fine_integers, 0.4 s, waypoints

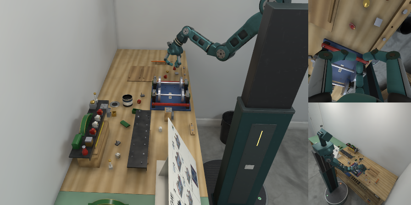R 387 405 121, 1 -1 -100, -5 -100 1, 19, tips 0 -18 136, 15 9 136, -15 9 136. Base. Camera -1067 490 854, 81 3 -58, 4 -100 1
38720,40524,12063,31346,-794,155,1885,0,-1780,13588,1533,885,13624,-1530,884,13626,0,0,0

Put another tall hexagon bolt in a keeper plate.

44576,33116,8330,31392,-164,-43,1885,0,-1734,13596,1557,868,13618,-1456,846,13620,18,0,-1
